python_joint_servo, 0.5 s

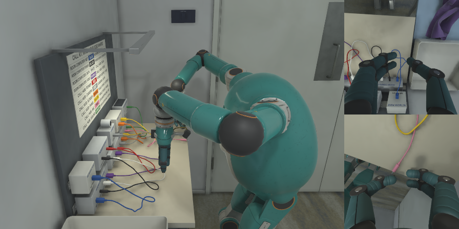R joints 90 91 -86 135 90 -74 127, 323 -287 79, -5 -2 -100, 45 -89 0, 18, tips 0 -19 129, 12 17 130, -12 17 131. L joints 98 88 -71 126 104 -87 -29, 384 264 197, 4 0 -100, 0 100 0, 21, tips 0 20 145, 12 -18 146, -12 -18 147. Torso joints 461. Base. Camera 339 1010 682, 2 -93 -38, -100 -2 -1
right.servo_j([1.573, 1.581, -1.508, 2.360, 1.574, -1.284, 2.224])
right.gripper.move(0.018)
right.move_thumb(0.000, -0.019, 0.129)
right.move_index(0.012, 0.017, 0.130)
right.move_middle(-0.012, 0.017, 0.131)
left.servo_j([1.718, 1.529, -1.241, 2.192, 1.808, -1.522, -0.509])
left.gripper.move(0.021)
left.move_thumb(0.000, 0.020, 0.145)
left.move_index(0.012, -0.018, 0.146)
left.move_middle(-0.012, -0.018, 0.147)
torso.move(0.461)
base.move(0.000, 0.000, 0.000)

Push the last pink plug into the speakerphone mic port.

right.servo_j([1.524, 1.541, -1.591, 2.394, 1.449, -1.197, 2.590])
left.servo_j([1.724, 1.533, -1.237, 2.196, 1.812, -1.526, -0.507])
left.move_thumb(0.000, 0.019, 0.146)
left.move_middle(-0.012, -0.018, 0.146)
torso.move(0.460)
